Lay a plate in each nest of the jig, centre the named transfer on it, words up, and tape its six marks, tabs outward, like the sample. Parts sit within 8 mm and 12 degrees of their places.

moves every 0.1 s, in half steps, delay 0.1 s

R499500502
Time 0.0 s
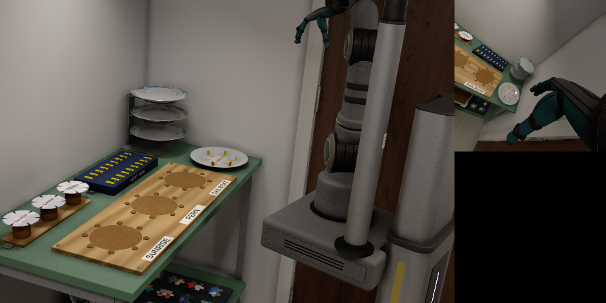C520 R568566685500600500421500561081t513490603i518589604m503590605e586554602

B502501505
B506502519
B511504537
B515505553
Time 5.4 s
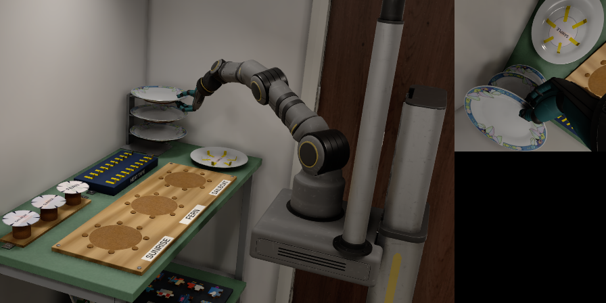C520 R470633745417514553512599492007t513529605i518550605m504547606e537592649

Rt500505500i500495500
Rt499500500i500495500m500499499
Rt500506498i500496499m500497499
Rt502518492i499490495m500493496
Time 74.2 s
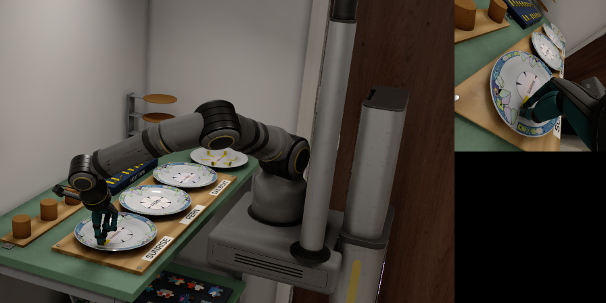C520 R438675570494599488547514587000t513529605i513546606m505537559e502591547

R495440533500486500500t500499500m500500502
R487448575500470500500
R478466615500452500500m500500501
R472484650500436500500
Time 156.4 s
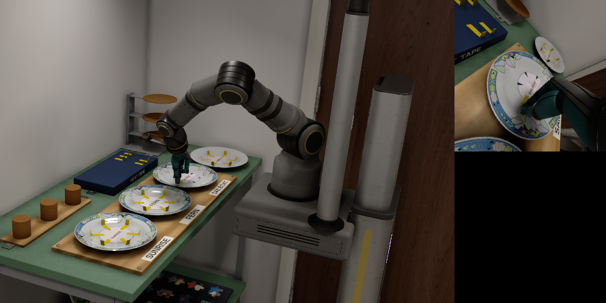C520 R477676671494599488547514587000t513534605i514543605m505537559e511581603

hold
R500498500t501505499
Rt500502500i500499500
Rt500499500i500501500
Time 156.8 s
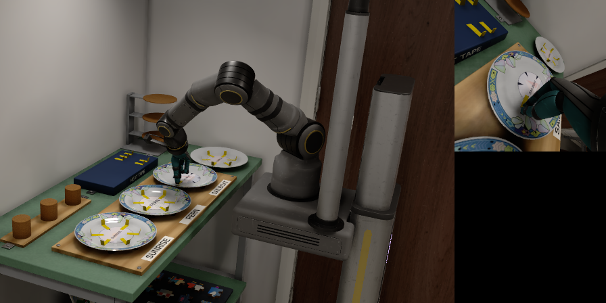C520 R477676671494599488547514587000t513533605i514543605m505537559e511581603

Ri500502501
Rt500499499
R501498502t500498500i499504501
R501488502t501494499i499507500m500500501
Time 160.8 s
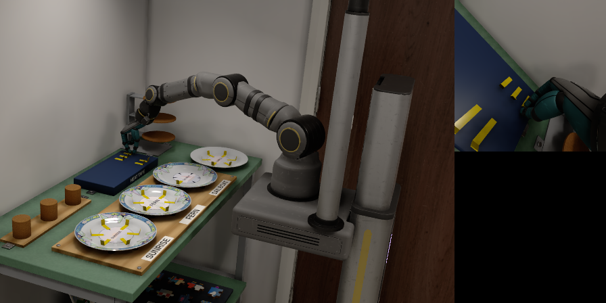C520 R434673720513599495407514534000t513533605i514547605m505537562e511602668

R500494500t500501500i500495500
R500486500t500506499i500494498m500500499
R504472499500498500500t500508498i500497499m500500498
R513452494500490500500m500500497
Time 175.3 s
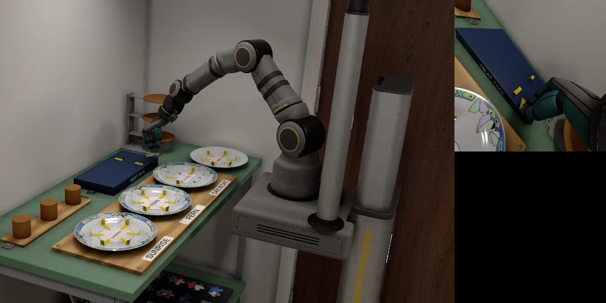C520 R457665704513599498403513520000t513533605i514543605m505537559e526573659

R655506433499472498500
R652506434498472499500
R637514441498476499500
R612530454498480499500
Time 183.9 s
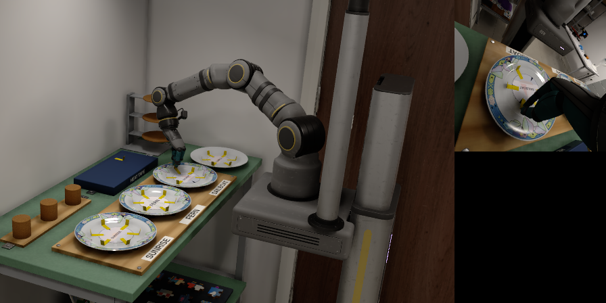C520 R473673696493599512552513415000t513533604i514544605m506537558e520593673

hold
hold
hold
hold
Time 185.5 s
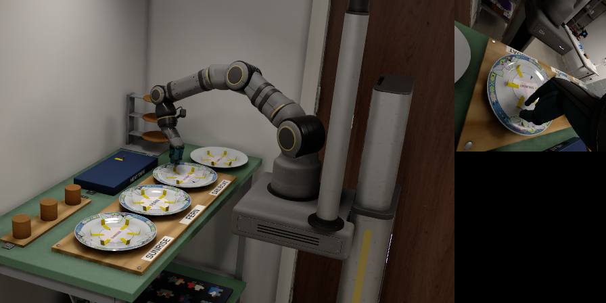C520 R471670697493599512550514414004t512527604i513551605m506536561e520593672

R426484518500610500500
R420492518500624500500
R420496520500632500500
R422498519500636500500m500500501
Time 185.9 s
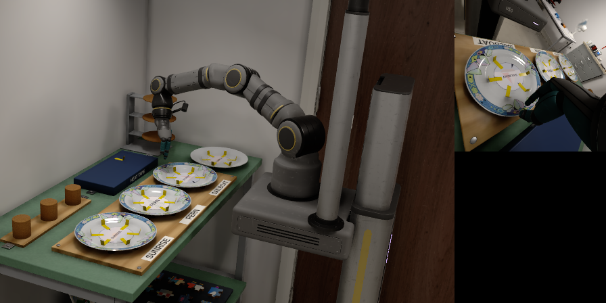C520 R462666699500599514505514401004t512527604i513552605m506537562e519596673

R423498521500636500500
R425498520501638502500
R425498520501636502500
R425498522501638502500
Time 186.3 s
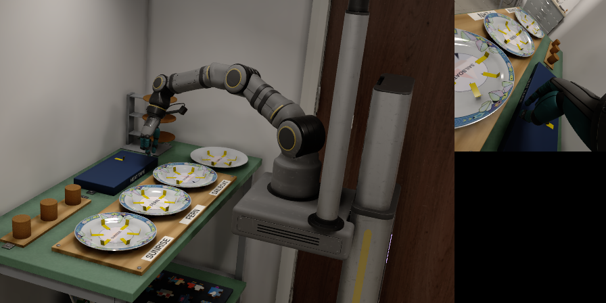C520 R451666701510599511441515421004t512527604i513552605m506537563e519595673

R425498520501638502500
R421498523501636502500
R421498521501628502500
R425504522502616501500
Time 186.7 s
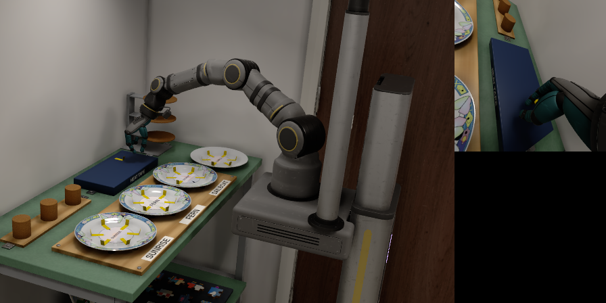C520 R438666704515599501402515487004t512527604i513552605m506537563e515590666

R440518516503588503500
R459534510503558503500
R479540506
R492540502
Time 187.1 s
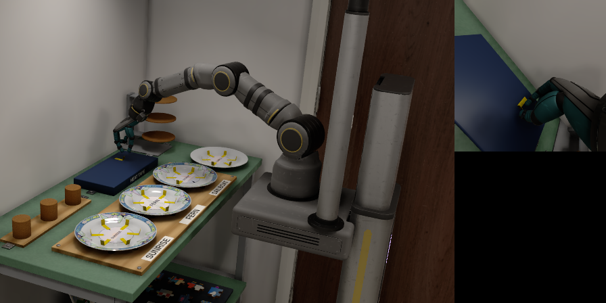C520 R430668706514599495405515529004t512527604i513552605m506537563e510593661

R496526501
R500516500
hold
hold
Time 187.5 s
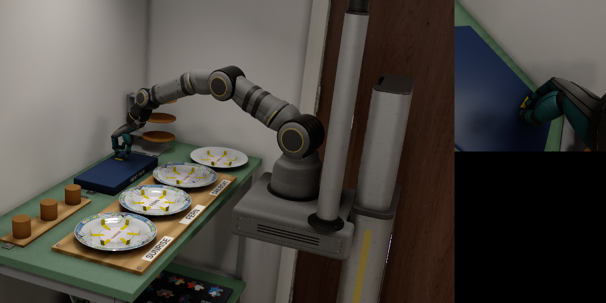C520 R429673706513599495407514534004t512527604i513552605m506537563e508595660

hold
hold
Rt500503500i500498500
Rt501505500i501495500
hold
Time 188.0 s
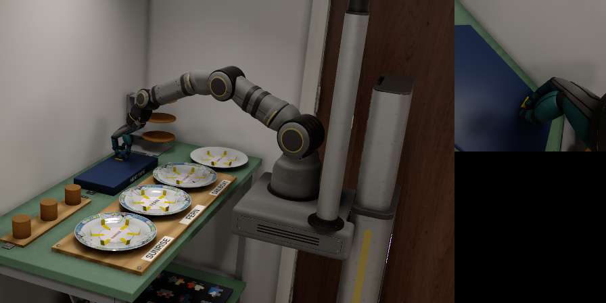C520 R429673706513599495407514534002t512529604i513550605m506537563e508595660

Rt500505500i500495500
Rt500501500i500495500
Rt500498500i501495500
R500498500t500503499m500500499
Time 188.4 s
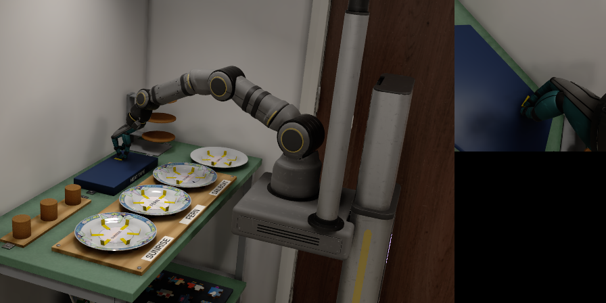C520 R429673706513599495407514534000t513532605i514545606m506537563e508595660

R500490500t500505499i500497499m500500498
R502476499t500506499i500497499m500500497
R511456495500504500500
R526444488500508500500m500500498
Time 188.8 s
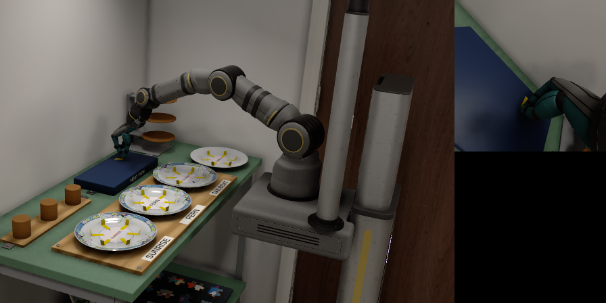C520 R429671706513599495407514534000t513533604i514544606m506537560e508595660

R560452470500520500500i501496498m500500498
R595470453499530498500
R625488436499538498500
R642498429499544498500
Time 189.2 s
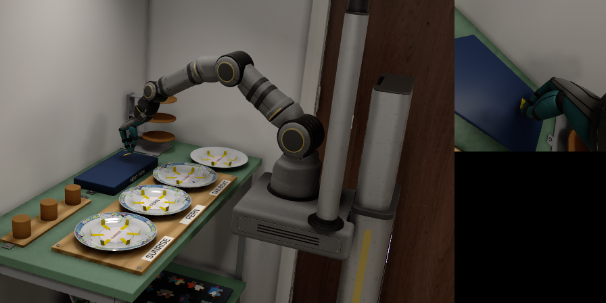C520 R437665702512599494411514543000t512534604i514544605m506537558e512583656

R651502424500546500500
R652504423500546500500
R652504423499546498500
R652506423498548499500
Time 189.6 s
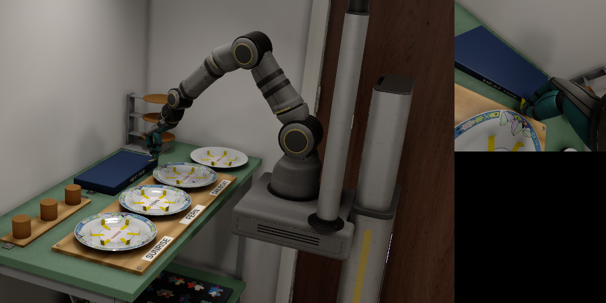C520 R462665690510599492425513565000t512534604i514544605m506537558e525565640

R651506424498548499500
R643508426498546499500
R619522437499536498500
R588540453499526498500
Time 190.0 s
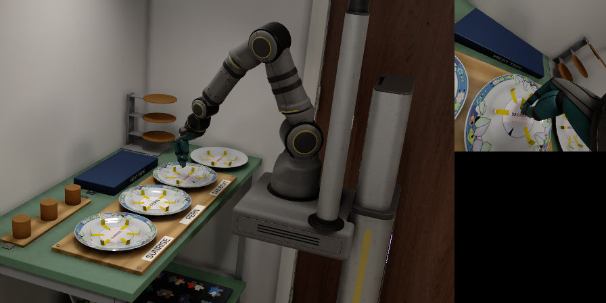C520 R481666680508599489440514579000t512534604i514544605m506537558e532559630

R555548469499516498500
R532548482t501503499i500497499
R517540489500504500500
R510530493
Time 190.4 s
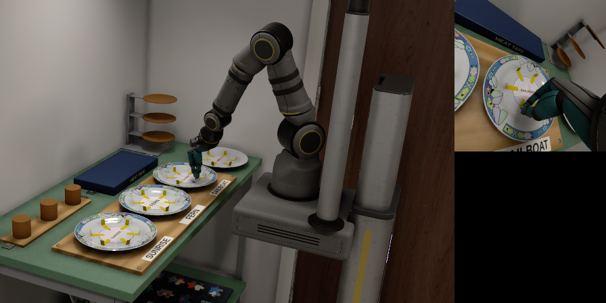C520 R490672675508599488447514584000t513534604i514544605m506537558e533559624

hold
R501508498
hold
hold
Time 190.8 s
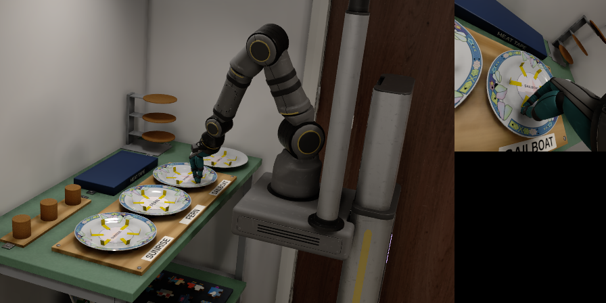C520 R491675674507599488448514584000t513534604i514544605m506537558e530560625

hold
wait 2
R499502502
hold
hold
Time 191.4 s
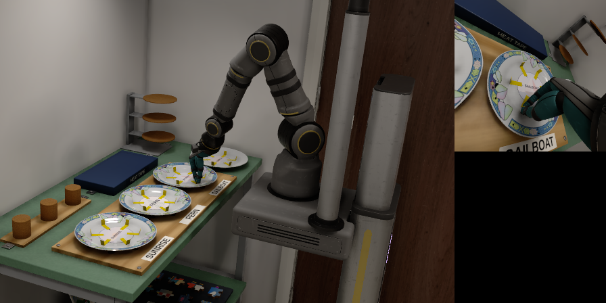C520 R491676674507599488448514584000t513534604i514544605m506537558e530560625

hold
hold
Rt500502500i500498500
R501498502t500501500i500501500
Rt500499500
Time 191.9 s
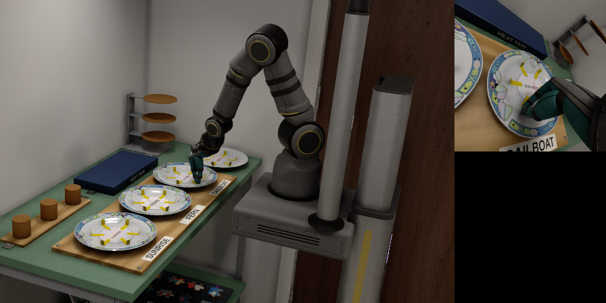C520 R491676674507599488448514584000t513533605i514544605m506537558e530560625

Rt500499499i500502499
Rt500498500i499503500
R498498501t500497500i499503500
R499490502t500495500i499505500m500500502
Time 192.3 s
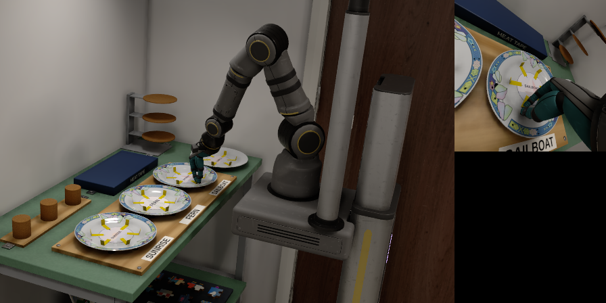C520 R491676674507599488448514584000t512532604i514546605m506537558e530560625

R499476502i499505500
R501456502
R500438500m500500502
R500438500i500501500
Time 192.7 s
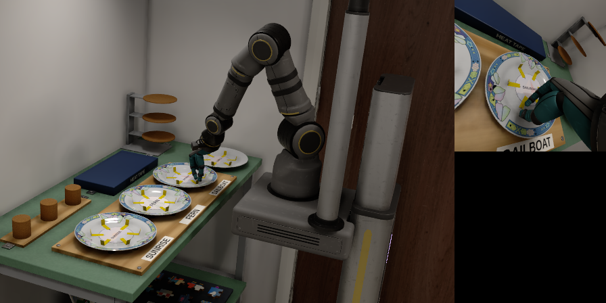C520 R491673674507599488448514584004t512527604i513551605m506537560e533559624

R499448498
R500468500m500500501
hold
hold
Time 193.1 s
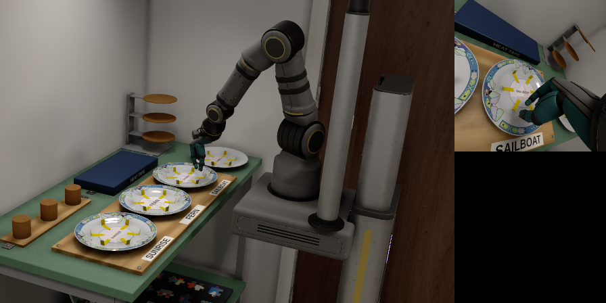C520 R491665674507599488448514584005t512527604i513552605m506537562e540557620

hold
hold
hold
R498488501500494500500t500494500i499506500
R496478501500486500500t500488500i499512500
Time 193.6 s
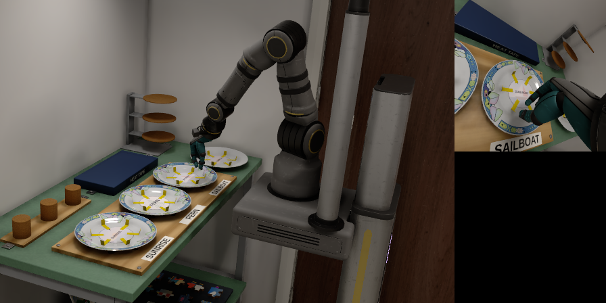C520 R491664674507599488448514584005t512527604i513552605m506537562e540556620

R494460502500476500500t500483500i500516500e548488513
R495450504500468500500t500484500i500515500e556486515
R497442503499462498500e558490506
R495426504499452498500e553492490
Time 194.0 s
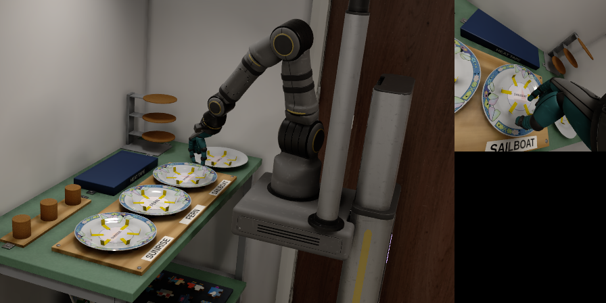C520 R491659674508599489440514579027t512512605i513567605m506537562e546555622

R493410504499440498500e544498472
R490394503498434501500e533500463
R488390503499432502500e520502463
R488404502499440502500e508502471
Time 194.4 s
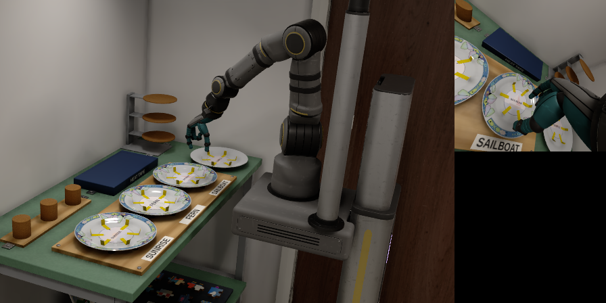C520 R490647675512599491422515560035t512507604i512572605m506537562e553554619

R490428503501454502500e501502481
R494456502501470502500
R497476503
hold
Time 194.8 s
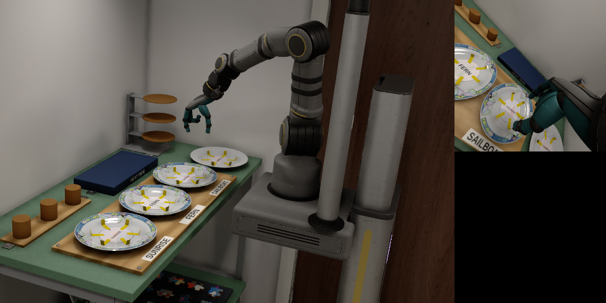C520 R489635675513599495408514537035t512507604i512572605m506537562e554555615

hold
hold
hold
hold
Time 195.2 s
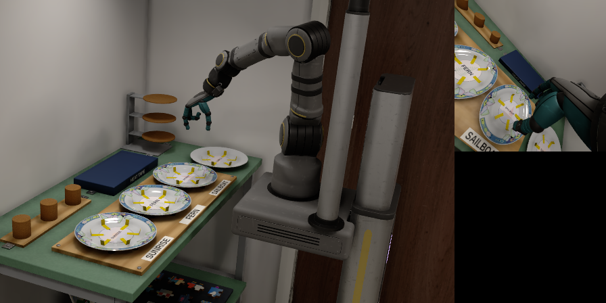C520 R489634675513599495407514535035t512507604i512572605m506537562e554555615

hold
hold
hold
hold
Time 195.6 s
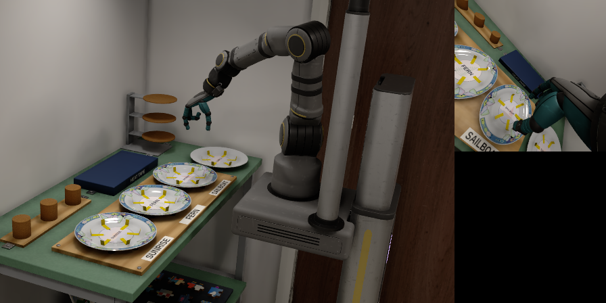C520 R489634675513599495407514535035t512507604i512572605m506537562e554555615

hold
hold
hold
hold
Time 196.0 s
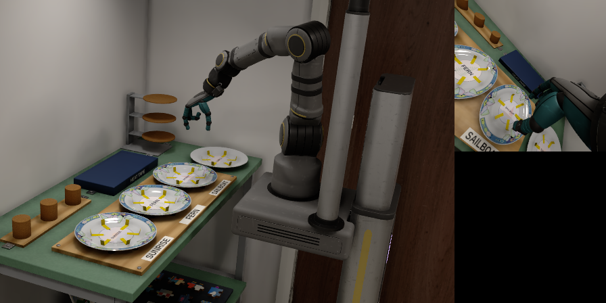C520 R489634675513599495407514535035t512507604i512572605m506537562e554555615

done
